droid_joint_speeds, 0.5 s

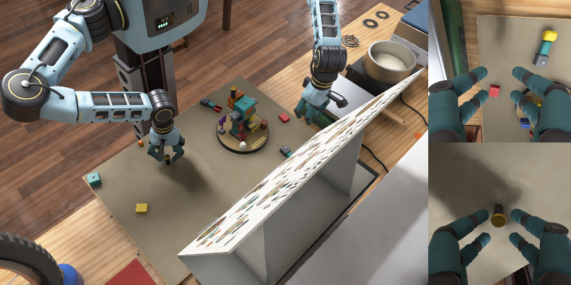R joints 92 65 -120 132 -109 69 23, 332 -222 907, 0 0 -100, -69 -73 0, 27, tips 18 -21 131, 19 22 131, -19 21 131, -19 -21 131. L joints 94 32 -104 77 -84 79 -44, 553 170 986, 0 0 -100, 3 -100 0, 31, tips 19 24 131, 19 -24 131, -19 -23 131, -19 23 131. Torso joints 766. Base. Camera 853 -526 1796, -42 40 -81, 67 74 2

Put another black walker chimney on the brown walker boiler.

[-0.01, -0.01, 0.00, 0.00, -0.01, 0.00, 0.01, 0.93, 0.000, 0.017, -0.001, 0.000, -0.022, -0.003, 0.000, -0.021, -0.004, 0.000, 0.022, -0.002, 0.00, 0.00, 0.00, 0.00, 0.00, 0.00, 0.00, 0.72, 0.000, 0.000, 0.000, 0.000, 0.000, 0.000, 0.000, 0.000, 0.000, 0.000, 0.000, 0.000, 0.000, 0.000, 0.000, 0.000]
